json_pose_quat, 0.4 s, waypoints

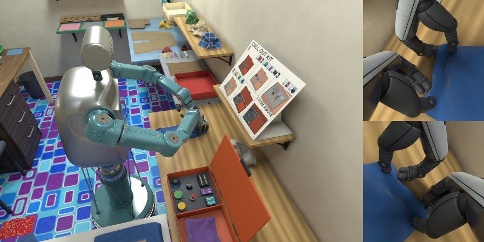R 578 5 14, -7 -4 -100, 88 47 -8, 12, tips 15 34 123, 21 59 123, 4 62 124. L 570 93 15, -8 3 -100, -88 48 8, 14, tips 16 -34 123, 21 -61 124, 4 -65 125. Base. Camera 234 -949 1012, 17 73 -66, 97 -23 0
{"right": {"position": [0.578, 0.005, 0.014], "rotation": [0.022, -0.515, -0.856, 0.034], "gripper": 0.012, "thumb": [0.015, 0.034, 0.123], "index": [0.021, 0.059, 0.123], "middle": [0.004, 0.062, 0.124]}, "left": {"position": [0.570, 0.093, 0.015], "rotation": [0.024, 0.510, -0.859, -0.034], "gripper": 0.014, "thumb": [0.016, -0.034, 0.123], "index": [0.021, -0.061, 0.124], "middle": [0.004, -0.065, 0.125]}, "base": [0.000, 0.000, 0.000]}

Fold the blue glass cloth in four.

{"right": {"position": [0.578, 0.004, 0.010], "rotation": [0.023, -0.515, -0.856, 0.037], "gripper": 0.001, "thumb": [0.016, 0.045, 0.120], "index": [0.021, 0.056, 0.123]}, "left": {"position": [0.569, 0.095, 0.012], "rotation": [0.026, 0.511, -0.859, -0.039], "gripper": 0.010, "thumb": [0.015, -0.031, 0.124], "index": [0.021, -0.064, 0.125]}}
